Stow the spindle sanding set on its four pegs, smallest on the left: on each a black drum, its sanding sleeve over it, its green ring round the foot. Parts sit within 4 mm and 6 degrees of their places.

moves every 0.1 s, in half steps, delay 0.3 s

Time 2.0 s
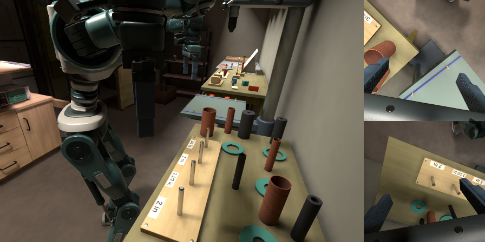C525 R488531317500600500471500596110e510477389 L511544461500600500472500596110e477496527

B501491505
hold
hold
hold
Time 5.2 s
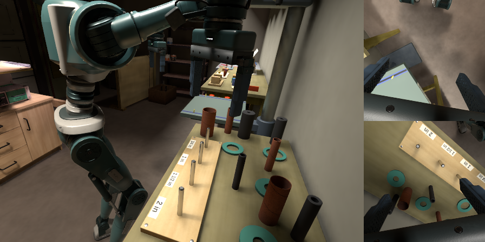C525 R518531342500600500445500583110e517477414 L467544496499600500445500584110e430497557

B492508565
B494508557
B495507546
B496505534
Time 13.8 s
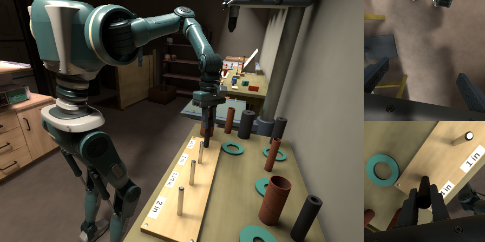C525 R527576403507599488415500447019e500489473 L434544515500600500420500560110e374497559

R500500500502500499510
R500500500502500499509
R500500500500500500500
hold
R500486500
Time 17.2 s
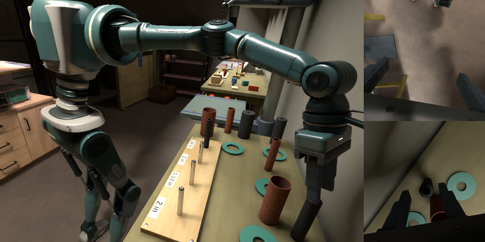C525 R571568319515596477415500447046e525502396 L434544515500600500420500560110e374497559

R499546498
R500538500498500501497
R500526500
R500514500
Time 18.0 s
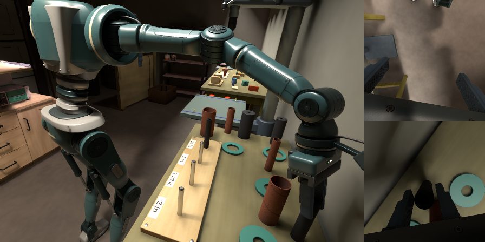C525 R571579319515596476415500447037e524506393 L434544515500600500420500560110e374497559

R500500500502500499496
R500500500500500500497
hold
R500500500500500500497
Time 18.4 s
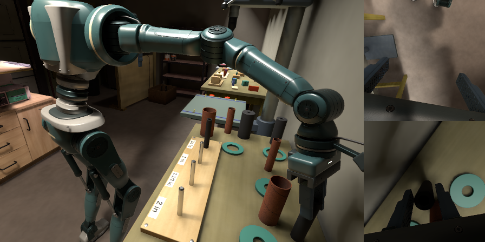C525 R571580319515596477415500447033e524506393 L434544515500600500420500560110e374497559

hold
R500500500500500500497
hold
R500496500
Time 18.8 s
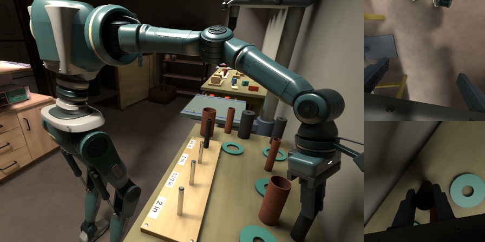C525 R571580319515596477415500447028e524506393 L434544515500600500420500560110e374497559

R500476500500500500497
R501452502
R501426502
R498406501
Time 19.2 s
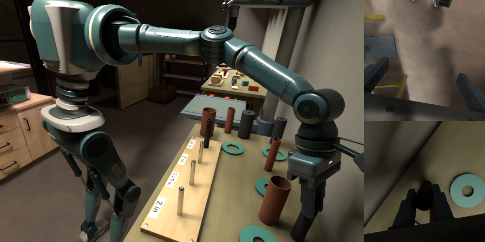C525 R571579319515596477415500447026e524505393 L434544515499600500420500560110e374497559

R495398504
R489398512
R476408530500502500500
R458424548500506500500
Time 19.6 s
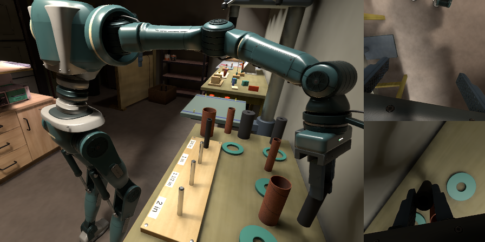C525 R571562319515596477415500447025e525499397 L434544515499600500420500560110e374497559

R444452563500512500500
R435482573500516500500
R432506578500516500500
R431516580501514502500
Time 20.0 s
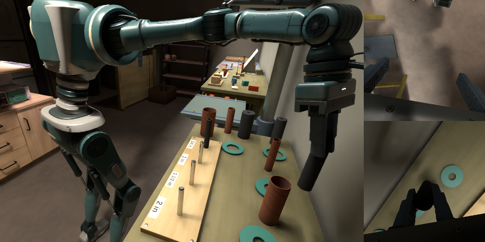C525 R564544327515596476414501449025e526491412 L434544515499600500420500560110e374497559

R429520581501514502500
R428522579499514503500
R428522579501514502500
R431522580501514502500e470514587
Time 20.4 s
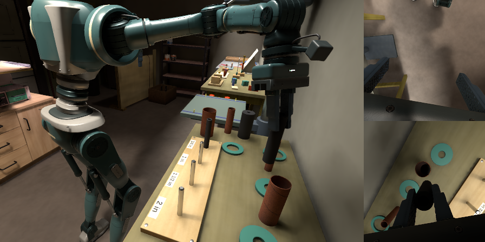C525 R550544344513596475409501459025e524489433 L434544515499600500420500560110e374497559

R432522578501516502500
R433522575501518504500
R440520565501516504500
R450518553501510502500
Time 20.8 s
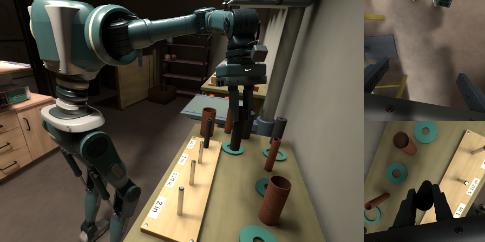C525 R537547358510596473405501467025e519490448 L434544515499600500420500560110e374497559

R459516544501506502500
R467514535
R481508520
hold
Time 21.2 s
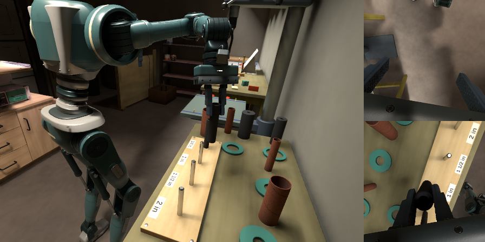C525 R523552374507596473402501478025e510493465 L434544515499600500420500560110e374497559

hold
hold
hold
R500502500
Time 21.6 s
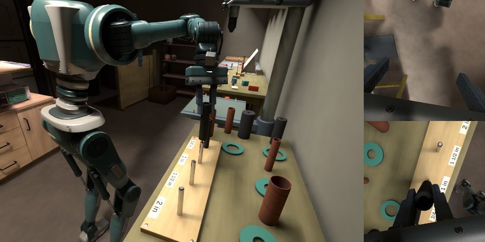C525 R520553378506596473402500479025e507494467 L434544515499600500420500560110e374497559

R499508498
R497514497
R497514497
R500512500
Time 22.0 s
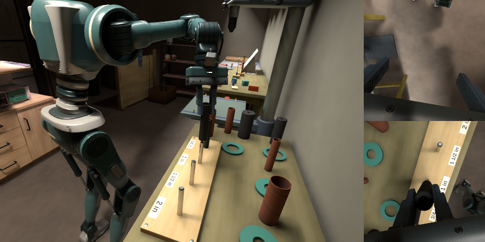C525 R520554377506596473402500479025e508494467 L434544515500600500420500560110e374497559

R501514502
R500524500
R500540500
R500554500
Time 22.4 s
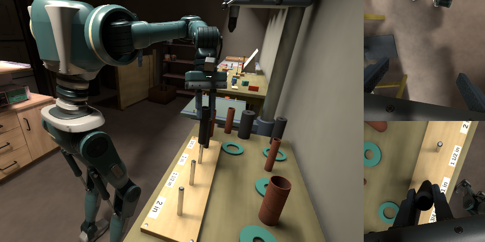C525 R519557377506596473402500479025e508495467 L434544515500600500420500560110e374497559

R500562500
R500560500
R500550500500500500508
R500536500
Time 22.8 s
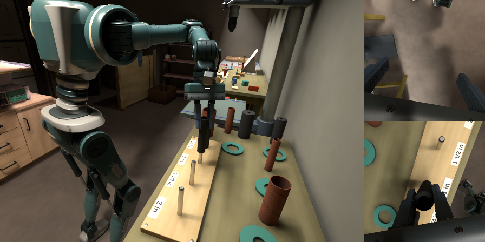C525 R519568377506596473402500479026e510501466 L434544515500600500420500560110e374497559

R500522500
R500512500
hold
hold
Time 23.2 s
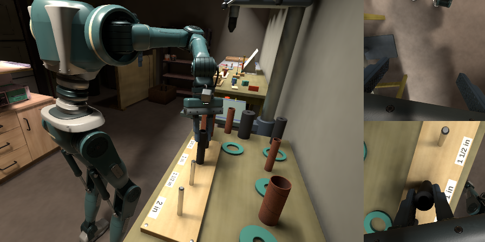C525 R519576377506596473402500479026e510505465 L434544515500600500420500560110e374497559

hold
R502500499500500500500
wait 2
R500500500
R500500500500500500510
R500500500500500500509
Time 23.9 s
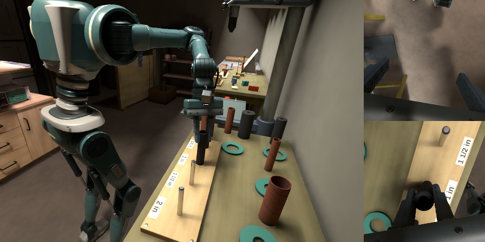C525 R520576377506596472402500479026e510505465 L434544515499600500420500560110e374497559

hold
hold
hold
R500484500502500499500
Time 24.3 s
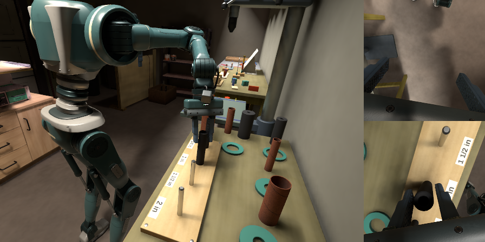C525 R520576377506596472402500479035e510505465 L434544515500600500420500560110e374497559

R498462501
R508442506500498500500
R526434515500496500503
R551452528500488500500
R573480538500476500503
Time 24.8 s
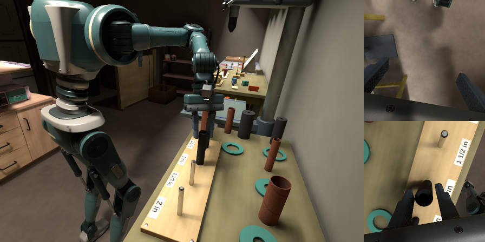C525 R520569377506596473402500478035e510501466 L434544515500600500420500560110e374497559

R588500546499470503500
R595506550500470500503
R598506551500470500500
R598506551500470500503
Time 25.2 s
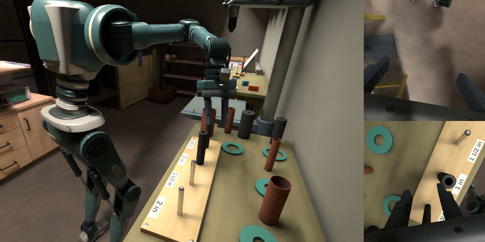C525 R535563385510596474407500464041e506499470 L434544515500600500420500560110e374497559

R598506553500470500500
R598506553500470500503
R598506551500470500500
R598506551501472497503
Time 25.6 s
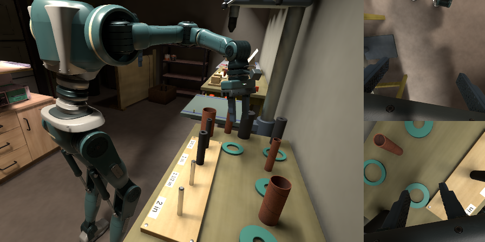C525 R556564396515596477417499444047e505501471 L434544515500600500420500560110e374497559

R598506551501472497500
R598506551499470498503
R588506546500466500500
R573506538500464500500
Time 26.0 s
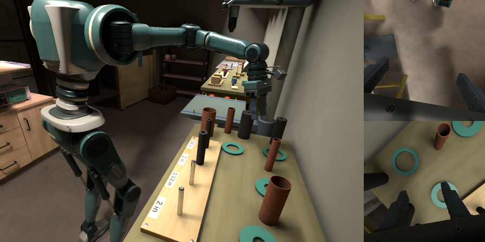C525 R578565408520596481431500427053e509503466 L434544515500600500420500560110e374497559

R560504532501472497500
R553504528501484497500
R549508524500492500500
R546510521
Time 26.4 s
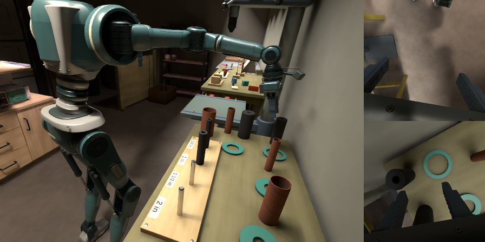C525 R594566417523596486450499413056e515505459 L434544515500600500420500560110e374497559

R532508515
R513504507501500497500
hold
hold
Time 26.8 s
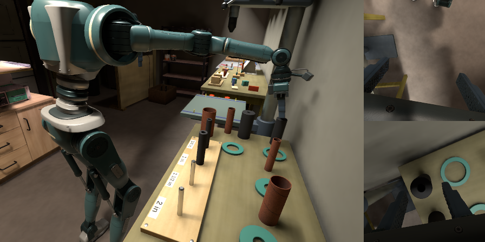C525 R603568421523596487453499412056e519508452 L435544515500600500420500560110e374497559

R504512499
R506528498500500500497
R503540497
R502544499500500500497
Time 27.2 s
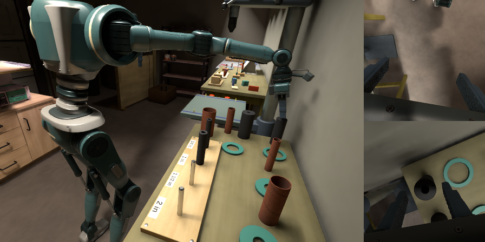C525 R604569422525596487454500411056e519508452 L434544515500600500420500560110e374497559

R502536499
R500524500
R499514498
R500506500
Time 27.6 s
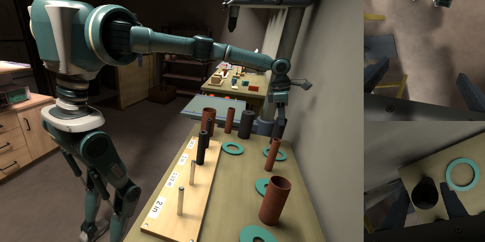C525 R604578421524596487453500412050e520513450 L434544515500600500420500560110e374497559

R500502500
R500502500500500500497
hold
R500500500500500500497
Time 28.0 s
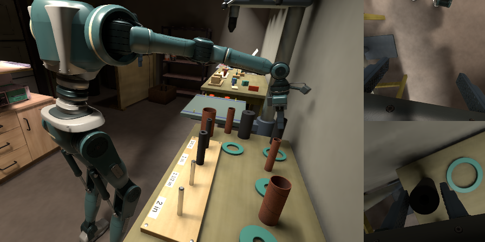C525 R604580421524596487453500412050e520514450 L434544515500600500420500560110e374497559

hold
R500498500500500500497
hold
R500500500500500500497
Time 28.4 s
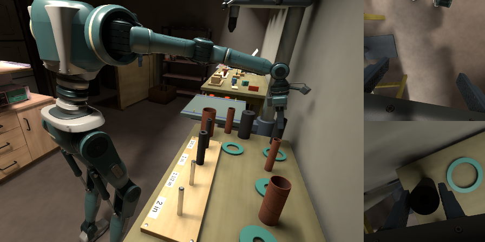C525 R604580421524596487453500412045e520514450 L434544515500600500420500560110e374497559

hold
R500500500500500500497
hold
R500500500500500500497
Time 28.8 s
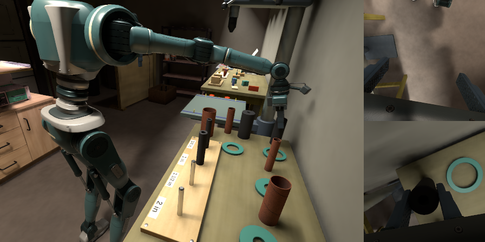C525 R604579421524596487453500412038e520514450 L434544515500600500420500560110e374497559

R500498500
R497478499
R489458491
R462456472500500500497
R433466452
R418474439
R415474436
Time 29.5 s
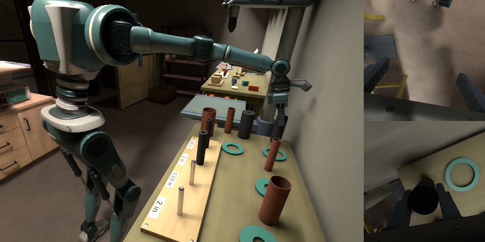C525 R602574419524596487453500412038e518510454 L435544515499600500420500560110e374497559

R415474436
R416476438
R415476436500500500500
R415474436
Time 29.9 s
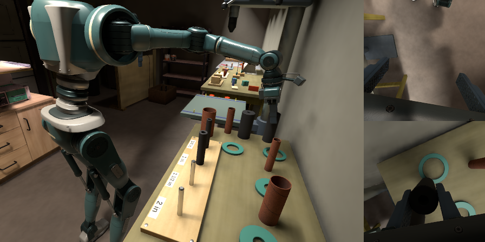C525 R585568407524596487453500412038e513502461 L434544515499600500420500560110e374497559

R415474436
R415476436
R415476434
R415476436
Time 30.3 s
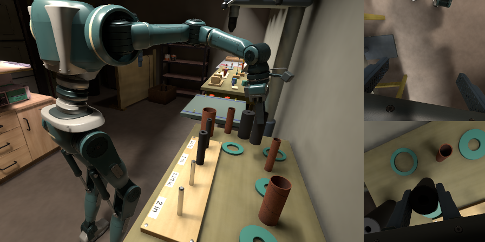C525 R567563393525596487453500412038e512496462 L434544515499600500420500560110e374497559

R415476436
R415476436
R415474436
R416476438500500500500
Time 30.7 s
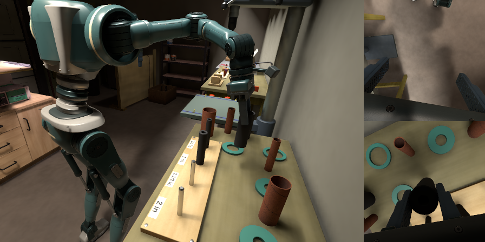C525 R548558379525596487453500412038e514491457 L434544515499600500420500560110e374497559

R418478439
R423480442
R432486450
R443492459
